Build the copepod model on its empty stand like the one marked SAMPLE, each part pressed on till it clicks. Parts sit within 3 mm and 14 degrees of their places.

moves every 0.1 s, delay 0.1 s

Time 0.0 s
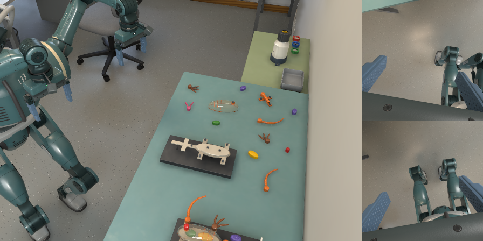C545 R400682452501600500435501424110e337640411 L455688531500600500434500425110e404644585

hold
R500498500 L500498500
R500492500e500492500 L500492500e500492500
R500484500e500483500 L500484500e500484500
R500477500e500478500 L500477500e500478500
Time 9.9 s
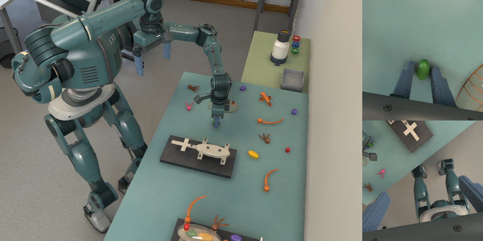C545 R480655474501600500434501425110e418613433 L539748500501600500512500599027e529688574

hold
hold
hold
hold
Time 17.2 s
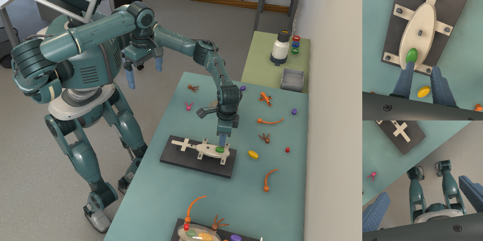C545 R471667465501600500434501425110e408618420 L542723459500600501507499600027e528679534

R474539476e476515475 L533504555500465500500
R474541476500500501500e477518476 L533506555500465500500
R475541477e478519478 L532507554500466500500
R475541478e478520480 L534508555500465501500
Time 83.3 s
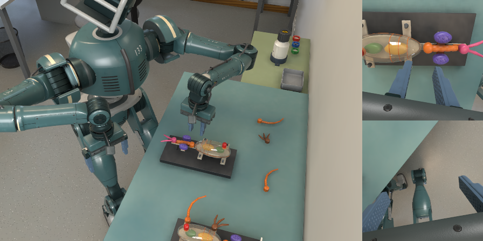C545 R445709420500600500420499439110e373645402 L521718464500600501419499559034e564677528

L553509533500531500500
L552515532500530500500
L552518533500529500500
L551520532500529500500
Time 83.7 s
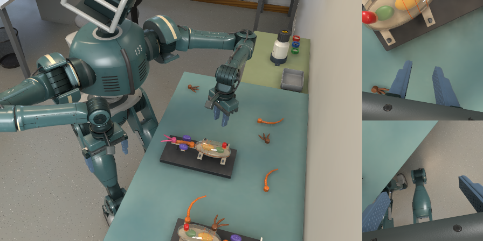C545 R445709420500600500420500439110e373645402 L547723479499600501456499590034e564677552

L551521532500530499500
L550522531499529499500
L549523531499528500500
L547524529500527500500
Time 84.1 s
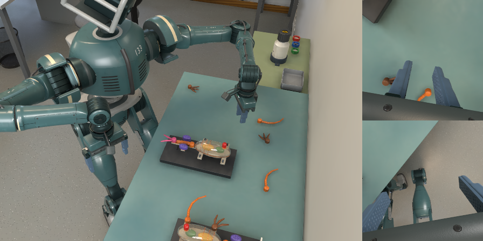C545 R445709420500600500420500439110e373645402 L566731491500600500492500600034e560677567

L542522526500525499500
L535520521500520499500
L524517515500514499500
L514514509500509500500
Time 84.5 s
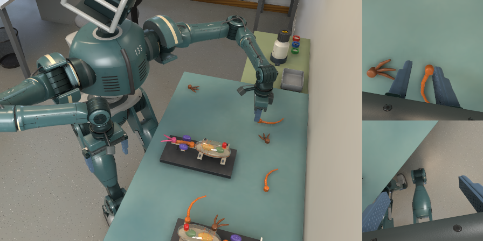C545 R445709420500600499420499439110e373645402 L583740501500600501524499597034e558677572

L506507503
hold
hold
hold
hold
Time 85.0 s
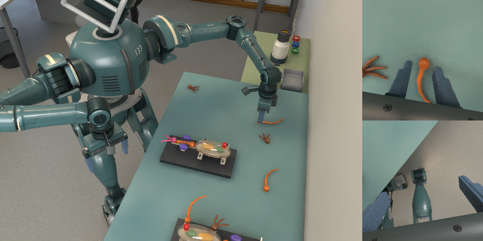C545 R445709420500600499420499439110e373645402 L585743502500600501529499596034e558677572

L499507501499500499500
L499514502499501499492
L500514503
L500509501
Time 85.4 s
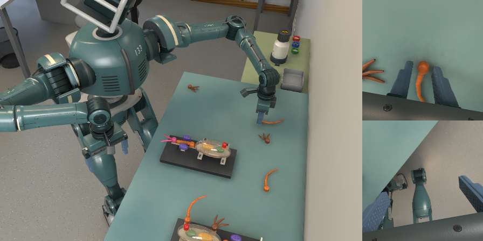C545 R445709420500600499420499439110e373645402 L585747503501600500530500595026e558678573

L500504500
hold
L500500500
L500500500500499500482
hold
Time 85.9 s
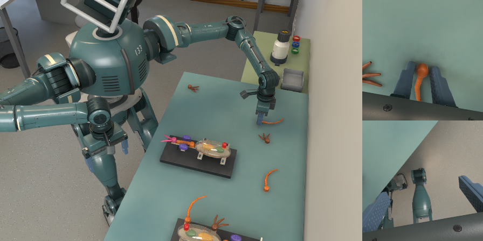C545 R445709420500600499420499439110e373645402 L585748503501600500530500596025e558678572

hold
hold
hold
hold
L499492499
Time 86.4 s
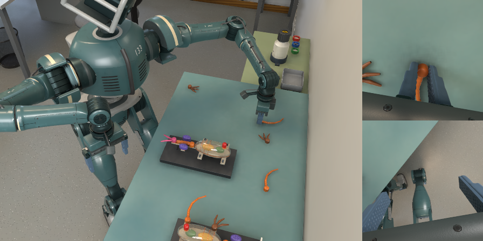C545 R445709420500600499420499439110e373645402 L585748503501600500529500596017e558678572

L497483497500498501500e501493500
L491476489500491501500
L483474480500482500500
L474473470500474500500
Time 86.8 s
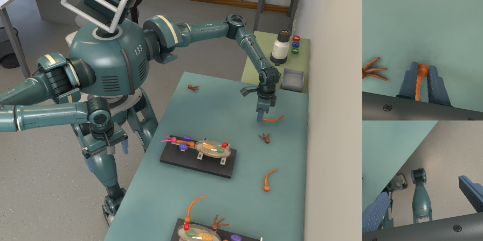C545 R445709420500600499420499439110e373645402 L581739499501600500516500599017e559676571

L469473464500468501500
L465474460501465501500
L465476458501463500500
L463478456500461500500e510499457
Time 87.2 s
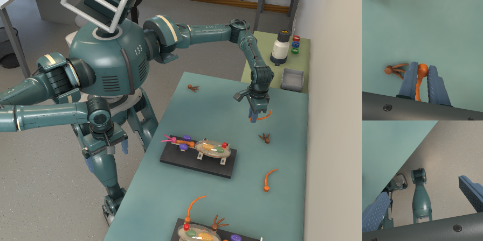C545 R445709420500600499420499439110e373645402 L569730485500600500474500597017e563678558

L462480455500460500500
L462483455500460501500
L462489456500460501500
L470502465500468500500
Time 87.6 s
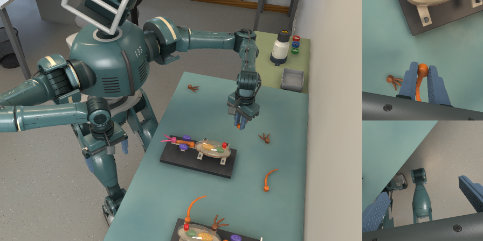C545 R445709420500600499420499439110e373645402 L552722466500600500425500567017e565677537

L479515475500477500500
L490521487499488500500
L497519496499495500500
L500512500
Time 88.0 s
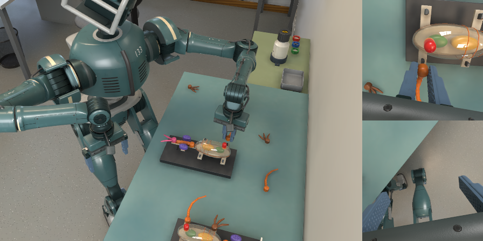C545 R445709420500600499420499439110e373645402 L544727457500600500410500543017e564681530

hold
hold
hold
L501501502
L501502503
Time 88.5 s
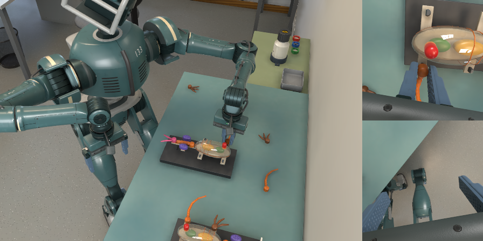C545 R445709420500600500420499439110e373645402 L545729457500600500409500543017e564681530

L501503502
L500503500
L500503499
L500504498
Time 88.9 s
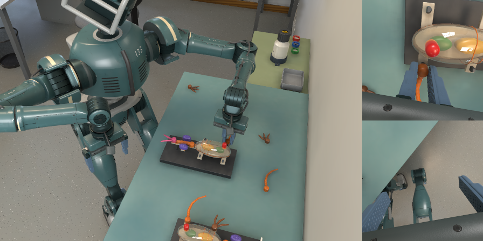C545 R445709420500600500420499439110e373645402 L545731458500600500410500543017e564682531

L500505499
L500505500
L500508501
L499511501
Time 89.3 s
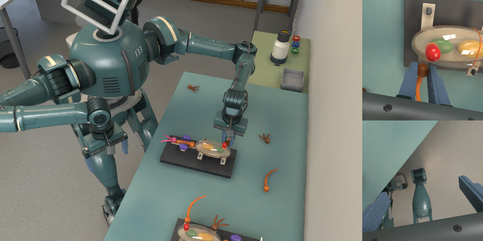C545 R445709420500600499420499439110e373645402 L545733457500600500410501543017e564683531

L498513502
L498518503
L498519503
hold
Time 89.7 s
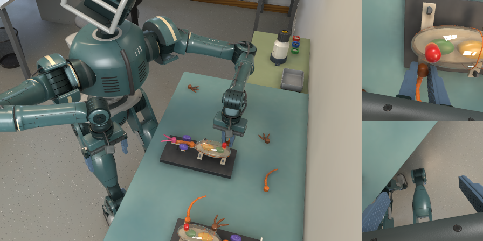C545 R445709420500600499420500439110e373645402 L545733457502600498409502542017e564683531

hold
L499512502
L499506501
L499503501
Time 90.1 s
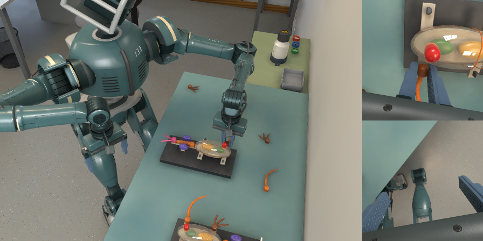C545 R445709420500600499420499439110e373646402 L545733457501600499410502543017e564683531

L500501501501500501510
L500500501
hold
hold
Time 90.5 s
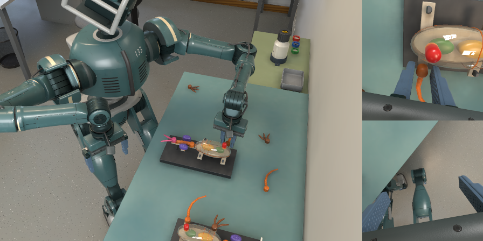C545 R445709420500600499420499439110e373645402 L545733458500600500409500543027e564683531

L500499500
L500492500
L500486500
L500489500
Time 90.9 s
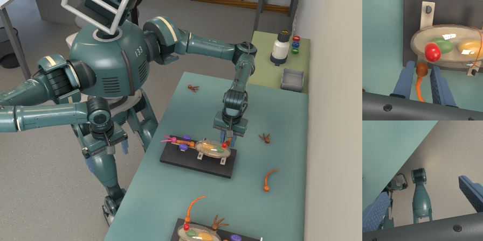C545 R445709420500600499420499439110e373645402 L545731458500600500409500543027e564682531

hold
L500500500
L500500500500500500482
hold
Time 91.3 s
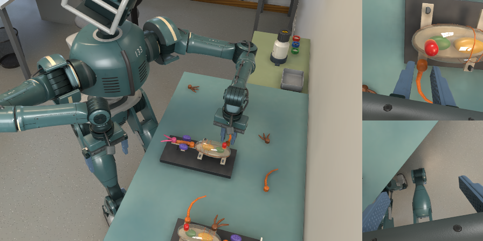C545 R445709420500600499420499439110e373645402 L545729458500600500409500542024e564681530

hold
hold
L500501500
L499507500
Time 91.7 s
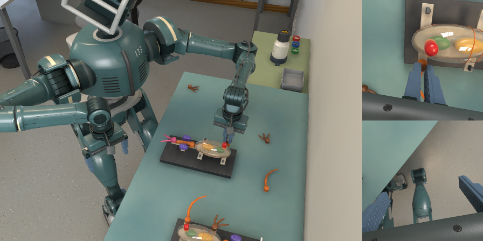C545 R445709420500600499420499439110e373645402 L545729458500600500409500543007e564681530

L499514501
L499517502
L498522503
L498524504
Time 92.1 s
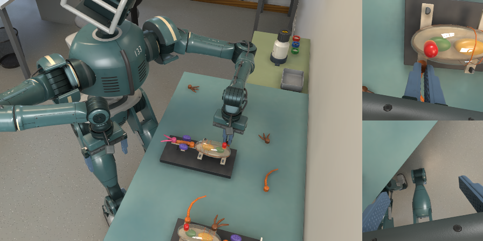C545 R445709420500600499420500439110e373645402 L544730458501600498409502542007e564682531

hold
hold
L499514503
L499506502
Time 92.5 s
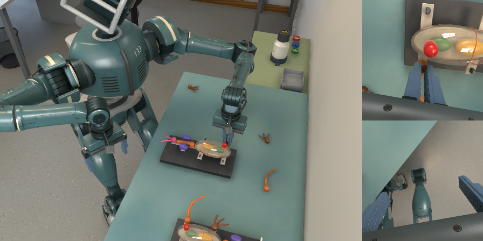C545 R445709420500600499420500439110e373646402 L544731458502600498409502542007e564682531

L500501501503501502500
L500498500502501501519
L500497500
hold
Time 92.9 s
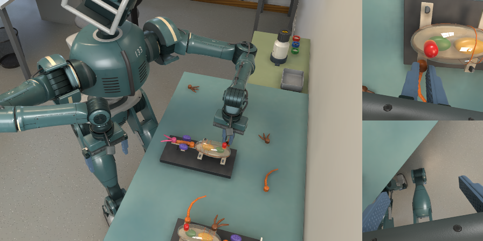C545 R445709420500600499420499439110e373646402 L544730458500600500410500543021e564682530

hold
L500501499
L500507499
L500512500
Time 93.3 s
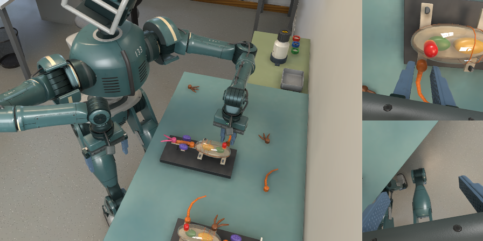C545 R445709420500600499420499439110e373645402 L544731457500600500410500543026e564682530

L500510501
Le500499501
hold
hold
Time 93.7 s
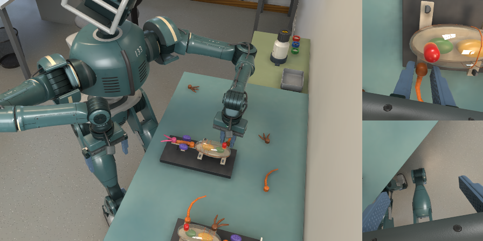C545 R445709420500600499420499439110e373645402 L544733458500600500410500543026e564683530

hold
L500500500500500500482
hold
hold
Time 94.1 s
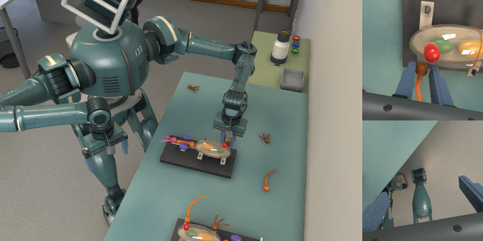C545 R445709420500600500420499439110e373645402 L545733458500600500410500543017e564683530

L499500500
hold
hold
L499499500
L499498500
L499497500
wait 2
L500500500500500500500
hold
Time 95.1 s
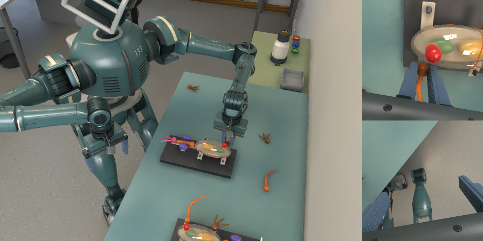C545 R445709420500600500420499439110e373645402 L545733458501600500410500543017e564683530

hold
hold
L500500500500500500510
hold
hold
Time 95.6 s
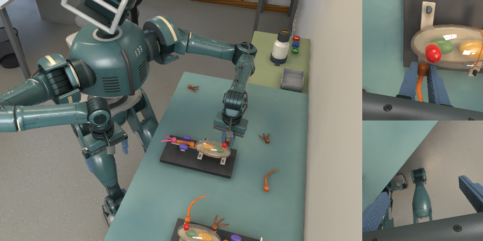C545 R445709420500600499420499439110e373645402 L545733458501600500410500543025e564683530

hold
R501499496500502500500 L500497500
R502498487500508500500 L499490500
R503496476500516500500 L499480500500500501500
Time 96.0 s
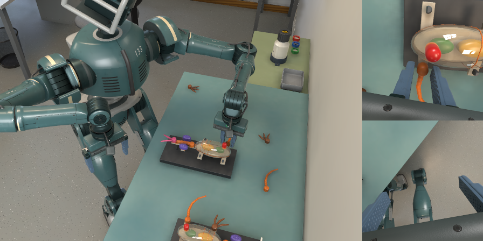C545 R446709418500600500418499443110e372645402 L545731458501600500410500543027e564682530

R505495463500523500500 L499470499
R508495452500530500460 L501464497
R509497443500535500460e508498498 L502462493
R510499438499539500460e514497497 L502465491
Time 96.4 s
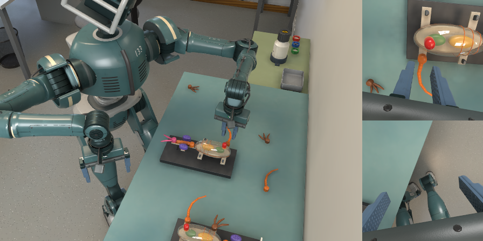C545 R448707399500600501402500482101e373646402 L545717456500600500410500543027e564677528

R511501435499541500460e519497496 L502473491499500500500
R510504436499540500460 L501483493e500486494
R511506435499540500460 L501491496
R510509439499538500460
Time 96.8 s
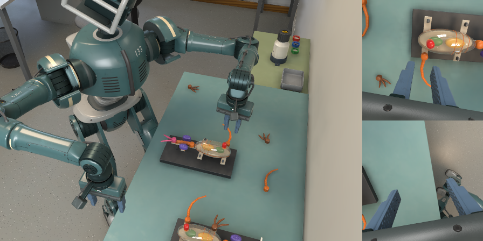C545 R452708371500600501408499540065e383646399 L545709453500600499410500543027e563672525

R509511445498535500500
R508511453498530500500
R507509465499522500500
R505506477499514500500
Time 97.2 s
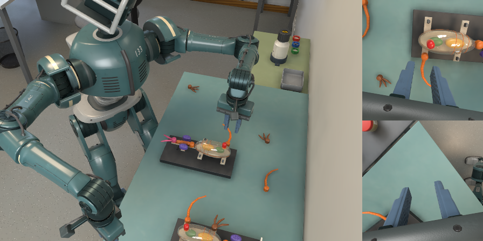C545 R456712350500600501436499576034e396650397 L545709453500600499410500543027e563672525

R503503489499507500500
hold
hold
hold
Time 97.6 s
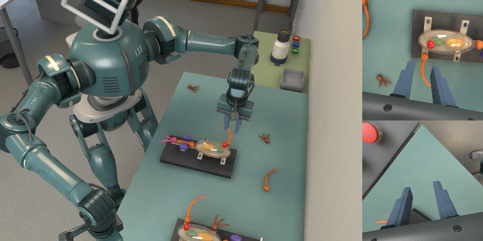C545 R456713349500600500438500579034e398651396 L545709453500600499410500543027e563672525

B500501505
B500502514
B500504527
B500506539
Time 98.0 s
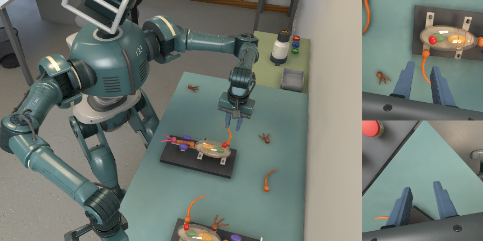C545 R463713350500600500435500576034e403651395 L548709458500600500408500539027e564672530

B500508550
B500510559
B500511567
B500512573
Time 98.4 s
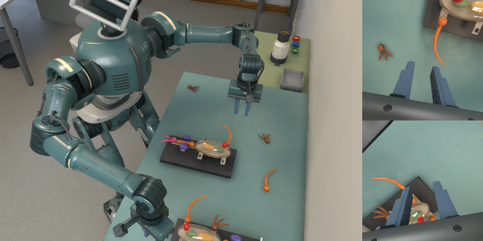C545 R498713362500600500422500562034e427651394 L561709484500600499402500521027e562672554

B500512577
B500512580
B500512579
B500512578
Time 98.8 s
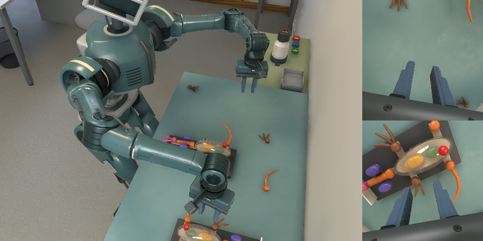C545 R532713381500600500411500545034e459651399 L568709514500600499400500501027e554672586

B500512574
B500511569
B500510559
B500508550
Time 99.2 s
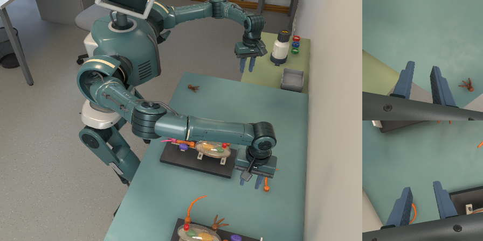C545 R561713407500600500403500526034e486651410 L570709544500600499402500480027e541672612

B500506540
B501504529
B501503517
hold
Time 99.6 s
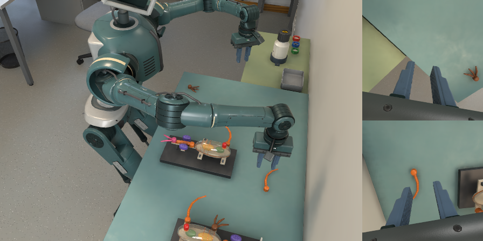C545 R573713420500600500401500517034e497651416 L568709558500600499404500471027e534672623

hold
hold
hold
hold
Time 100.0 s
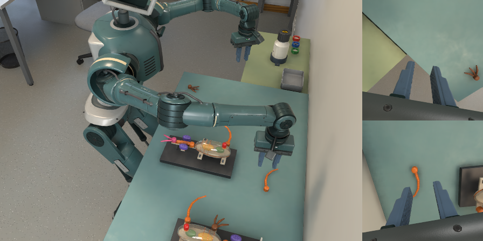C545 R572713420500600500401500517034e497651416 L568709557500600499404500471027e534672623

R496501510500504500500 L497498509
R491502520500508500500 L492495519
R486502533500513500500 L488493532
R483503542500516500500 L485492540
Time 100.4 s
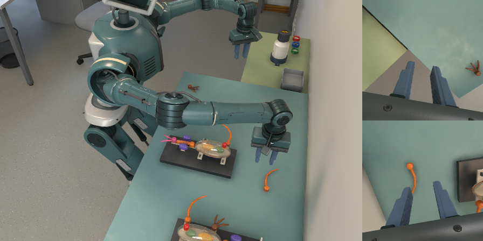C545 R569713428500600500404500527034e495649415 L566707565500600499404500471027e530671629

R479505552500520500500 L481493550
R476506558500522500500e499485506 L479494555
R476507560500523500500 L478497558
R476508561500524500500 L478499559
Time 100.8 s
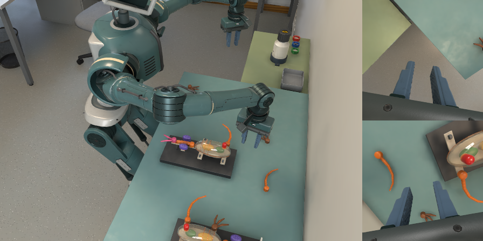C545 R560716451500600500416500555034e495644417 L558705587500600499404500471027e514671645

R475508560500524500500 L478503559
R476508559500524500500 L478505556
R477509559500524500500 L480507551
R477510559500524499500e517486532 L483508545
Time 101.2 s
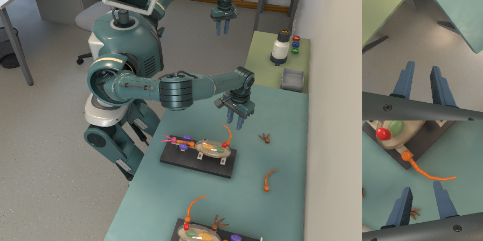C545 R550720477500600499440500580034e501639426 L549707611500600499404500471027e491671657

R476511559500524499500e517486537 L487507535
R476512558501523500500e517489541 L491506525
R477513558501523500500 L496504513
R477512558500523500500 L499501504
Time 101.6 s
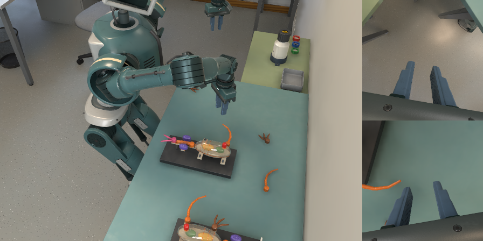C545 R540725502500600500470500595034e508634444 L545709623500600500404500471027e481670660

R476513559500524500500
R477514558501523499500
R477515558501523499500
R477515557500523500500
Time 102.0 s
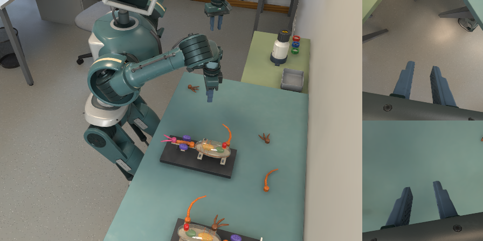C545 R529731527500600500503500600034e513633467 L545709623500600500404500471027e481670660

R477516557500523500500e504512554
R478516557500522499500e508526544
R480515551501520499500e510535533
R482514545501518500500e508537528
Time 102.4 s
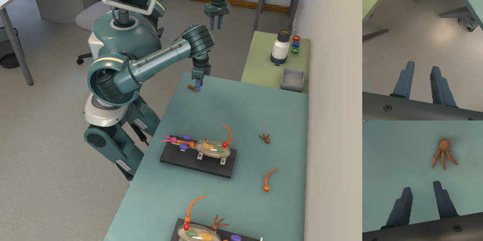C545 R520738551500600499534500594034e516643487 L545709623500600500404500471027e481670660

R487513534501514500500e505532522
R491511523500509499500e506532510
R496506511500505499500
R499502503
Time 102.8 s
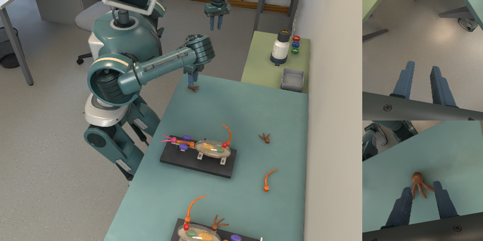C545 R516742561500600500549500587034e519655493 L545709623500600500404500471027e481670660

hold
hold
R493500499501498501500e503507496
R486500498501496501500e504509494
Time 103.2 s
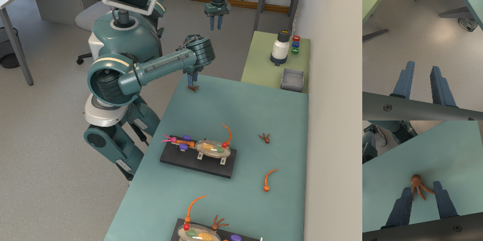C545 R515742561500600500548500588034e519656493 L545709623500600500404500471027e481670660

R488500499e503508496
hold
R500500500
hold
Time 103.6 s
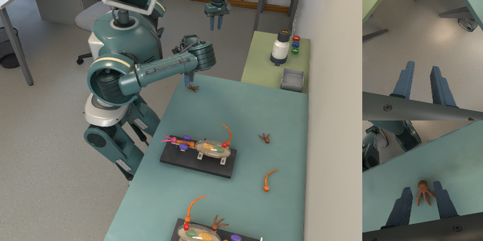C545 R512742561500600501545500589034e520658492 L545709623500600500404500471027e481670660

R500501499
R500508500e502511499
R501514500499500500492e503519499
R501513499e503521499
R500508500e502514498 L500500500
